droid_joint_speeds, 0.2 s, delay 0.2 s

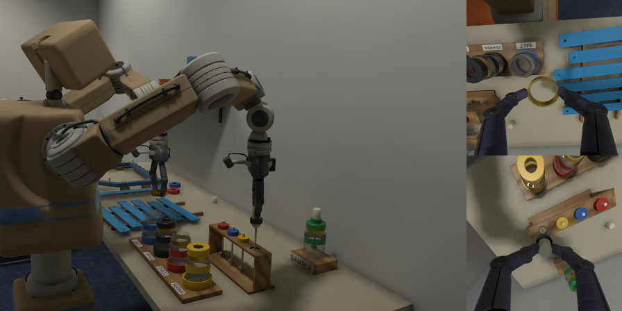R joints 130 27 -124 86 -74 34 81, 451 -277 201, 4 4 -100, 44 89 5, 14, tips 0 -15 144, 0 16 145. L joints 125 14 -108 112 -69 26 97, 341 129 162, 1 -1 -100, 0 100 -1, 47, tips 0 30 146, 0 -34 146. Torso joints 486. Base. Camera -126 -1146 527, 49 85 -18, 87 -49 4

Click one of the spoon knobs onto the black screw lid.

[0.36, -0.24, -0.08, 0.00, 0.00, 0.42, -0.28, 1.00, 0.000, 0.000, 0.000, 0.000, 0.000, 0.000, -0.17, -0.21, 0.00, 0.04, 0.08, -0.22, 0.24, 0.74, 0.000, 0.000, 0.000, 0.000, 0.000, 0.000, -0.005, 0.000, 0.000, 0.00]
